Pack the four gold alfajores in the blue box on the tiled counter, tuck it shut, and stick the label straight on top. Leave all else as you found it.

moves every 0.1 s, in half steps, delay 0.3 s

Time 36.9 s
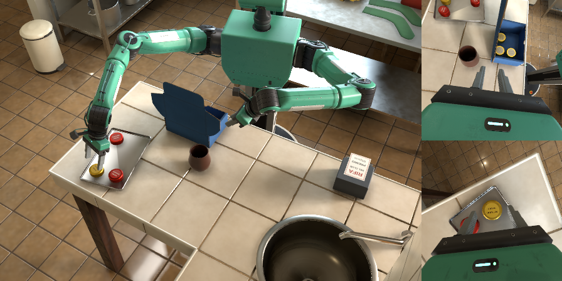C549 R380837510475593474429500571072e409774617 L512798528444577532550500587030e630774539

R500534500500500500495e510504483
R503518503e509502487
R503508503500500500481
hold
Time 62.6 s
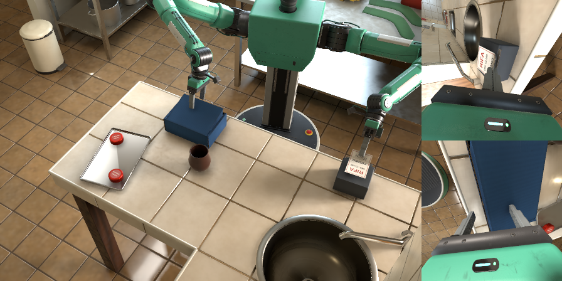C549 R480833586489597480453477415081e439755675 L636826508463554425524584549000e725792613

R499512502 L395472543
R499508502 L382492547e444448444
R499488502 L378500546500502500500
R494464500504500499478 L378500546
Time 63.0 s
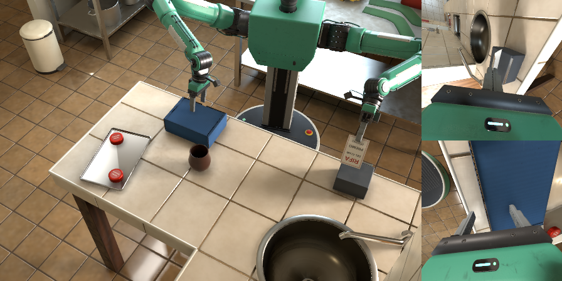C549 R480836587489598481453478415081e439756674 L625812515463554425524584549000e720785607

R477446481504500499500 L379500550500502500500e416454437
R456444464503500497460 L381498551e406452439
R440452451505500497471 L380498549500502500500e398456441
R430458444505500497462 L378500548e387462444
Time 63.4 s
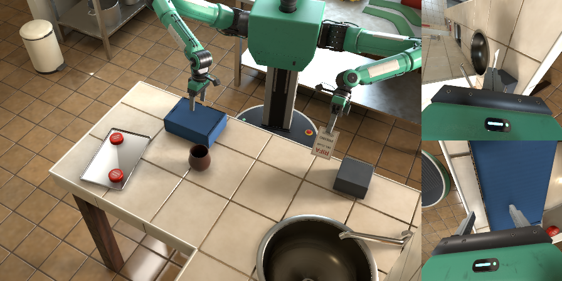C549 R479831585490598482453479414062e439755675 L598812525463554425524584549000e704774594

R426460438505500497500 L379502545500502500500e382466452
R434462445506500499500 L382500547e380472459
R461474469502500500500 L382498549500502500500e376476466
R489490490 L383498551e372480475
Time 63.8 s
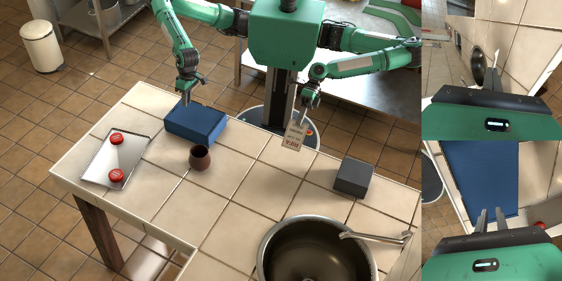C549 R465821573493599486452484414000e441755669 L571812536462555425525584549000e680764582

R500496502 L383498551498502500500e372484483
L382498549e372490492
L382500547500502500500e372496500
L382500547e374500508
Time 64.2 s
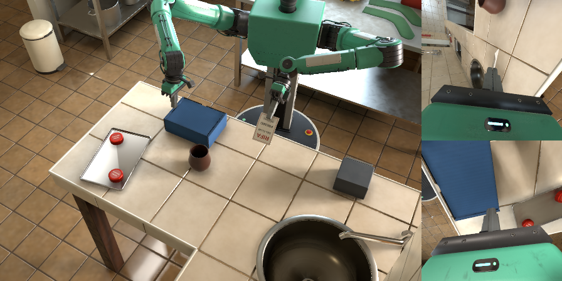C549 R457817567494599488452486413000e442755666 L544812546461555426525584548000e651759577

L384498548e377504513
L384498548500502502500e381508520
L384500548
L384500548498502500500
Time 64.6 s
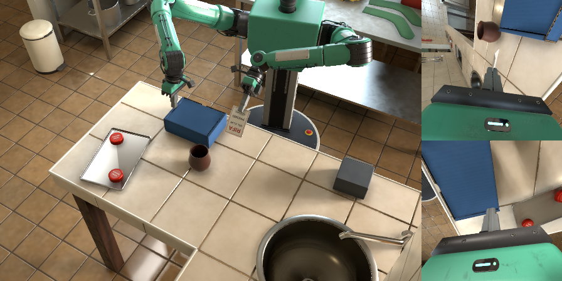C549 R457817567493599488452486413000e442755666 L517813556461555426526584548000e623758579

L384498548
L394498544499502502500
L437498527
L484496508
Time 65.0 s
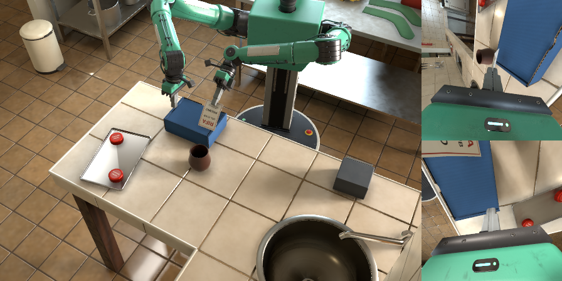C549 R457817567493599488452486413000e442755666 L487813568460555426527584548000e596761587

L506494499
hold
L502498500500502500500
hold
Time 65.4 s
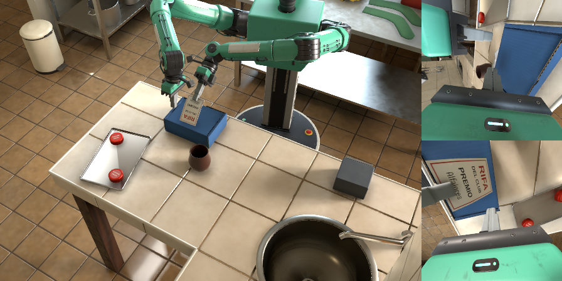C549 R457817567493599488452486413000e442755666 L478813571460554426526584548000e589763590

R499498502
hold
hold
hold
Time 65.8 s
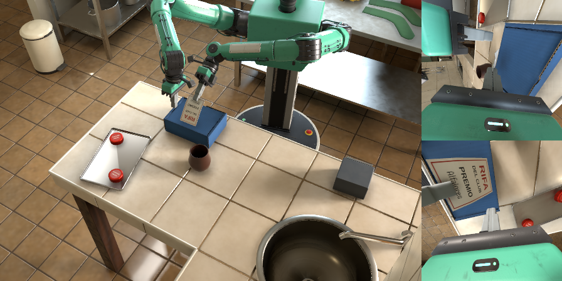C549 R457817567493599488452486413000e442755666 L478813571459554427527584548000e589764590

hold
L499518502
R504500501 L495538505500502500500
R519512493 L502544514
R535524483 L512544522
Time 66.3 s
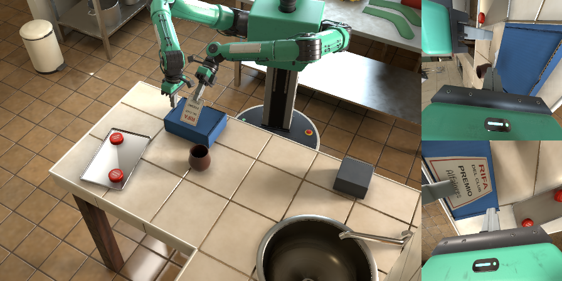C549 R457817567493599488452486413000e442755666 L478813571459554427526584547000e589764590

R544528478 L516538523
R543528481 L515534519
R537528482 L510528514
R533530483 L504520509e492508502
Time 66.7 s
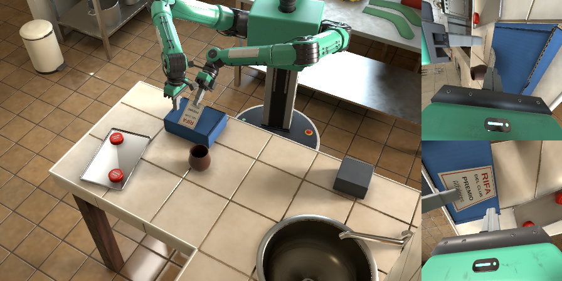C549 R463822564493599488452486413000e444755661 L479824575458554427527584547000e587768589

R531532486 L503510505e495502503
R528530489
R517526494
R506520499
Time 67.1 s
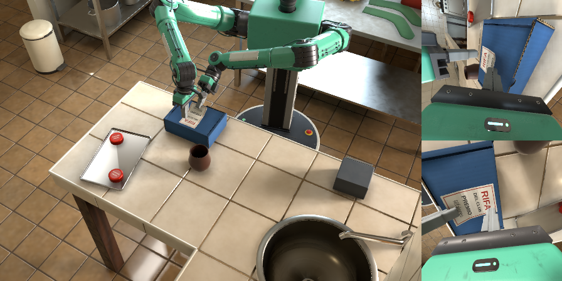C549 R470829560493599488452486413000e447757655 L480830576458554427527584547000e586769589

R501510504
R501508504
hold
hold
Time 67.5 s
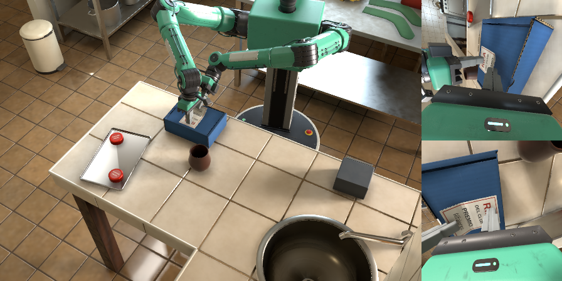C549 R472833559493599487452486413000e448758653 L480829577458554427527584547000e586769589

hold
hold
L504498501
L508498500
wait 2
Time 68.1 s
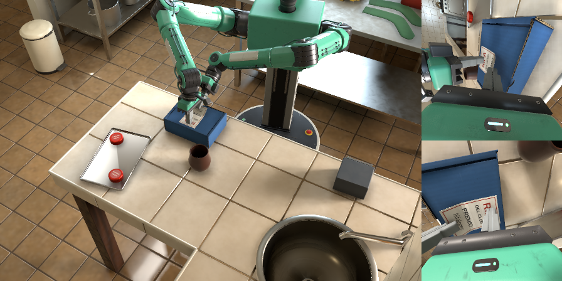C549 R472833559494599487452486413000e448758653 L480830577458554427527584547000e587769589

hold
L502498501500500500500
hold
hold
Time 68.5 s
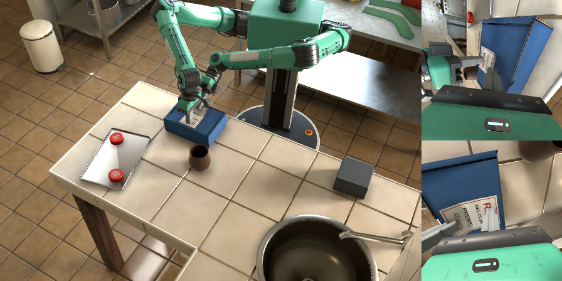C549 R472833559494599487452486413000e448758653 L480830577457554428527584547000e587769589

hold
L502498501500500500513
hold
hold
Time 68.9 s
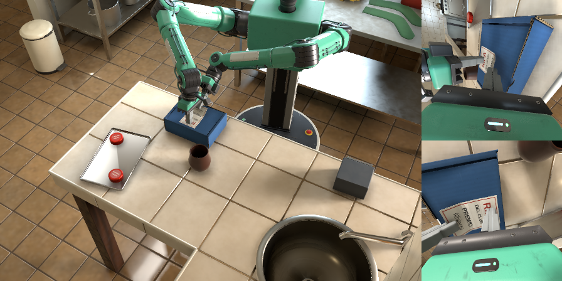C549 R472833559494599487452486413000e448758653 L481830577457554428527584547000e587769589

L509496510500498500500
L519492526500498498504
R500506502 L536482542
L554470548500500500509
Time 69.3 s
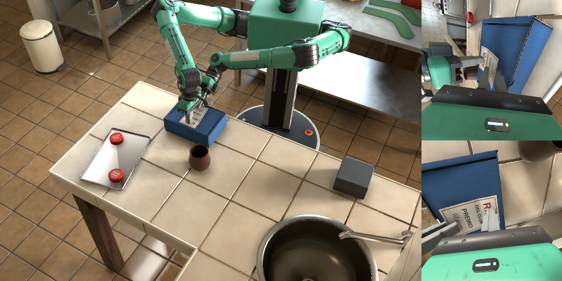C549 R472833559494599488452486413000e448758653 L481829577458554427527584547013e587769589

R503500503 L573462535
R503490505 L592460505500498500511
R508488515 L603464476
R517492527 L606470456500500500512
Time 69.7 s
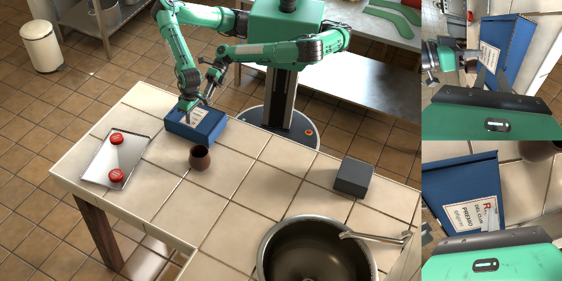C549 R472833559494599488452486413000e448758653 L495823586458554427527584547036e594762588

R517502527 L604472446e614480471
R510512516 L605472442500498500511e616482478
R503514505 L603474445
L602476445
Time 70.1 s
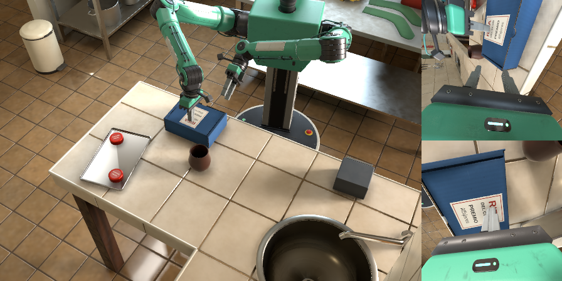C549 R474832563493599488452486413000e447756656 L515817578458554427527584547049e617756581

R503500503 L574482458
R503492505 L532490481
R508488516 L506496499
R514490530
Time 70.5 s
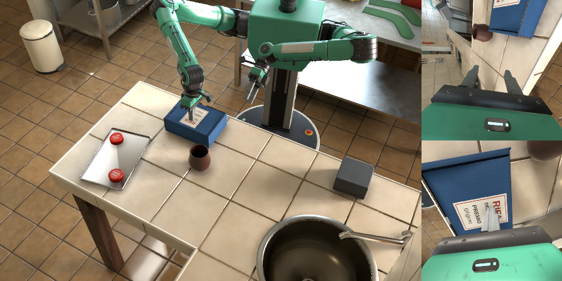C549 R475833564493599488452486413000e446756656 L535812566458554427527584547060e641755578

R515502527
R512514515
R505514505
hold
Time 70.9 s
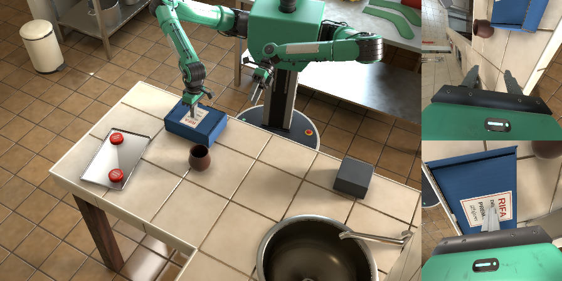C549 R477832568493599488452486413000e446755659 L535812566458554427527584547060e642755578

R503502503
R503492505
R510488516
R518492529
R517502527
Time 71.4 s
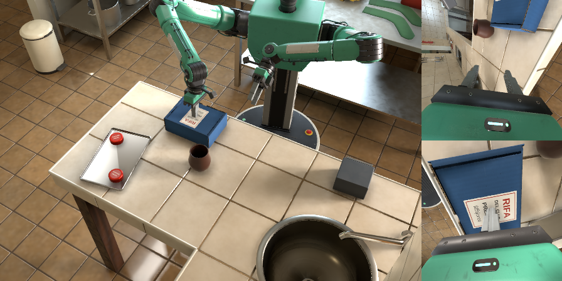C549 R478833569493599488452486413000e446755660 L535812566458554427527584547060e642755578

R510512514
R503514505
hold
R503502503
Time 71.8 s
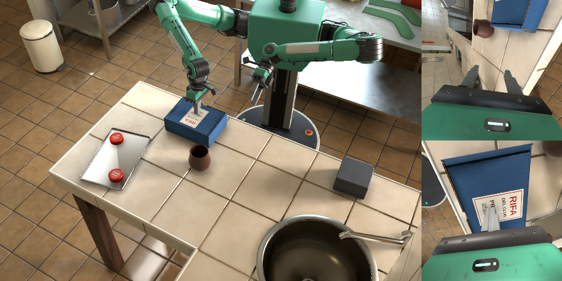C549 R480833574493599487452486413000e445754662 L535812566458554427527584547060e642755578

R504492507
R510488516
R517492527
R515502527
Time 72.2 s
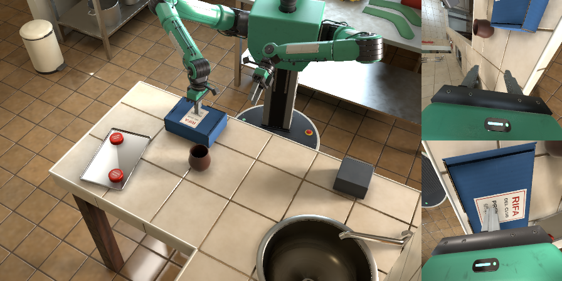C549 R480833574493599488452486413000e445754663 L535812566458554427527584547060e642755578

R510514516
R505514505
R502508501
R502494501
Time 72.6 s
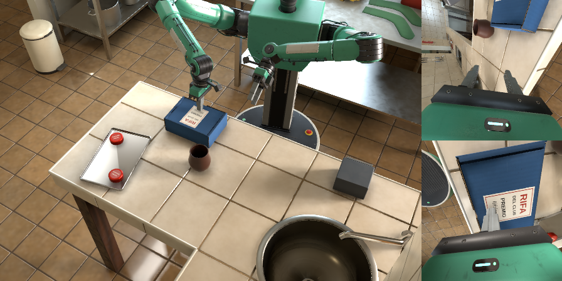C549 R483834579493599488452486413000e444753665 L535812566458554427527584547060e642755578

R502474501500500500510
R495452505
R483438513500502500527
R462436522
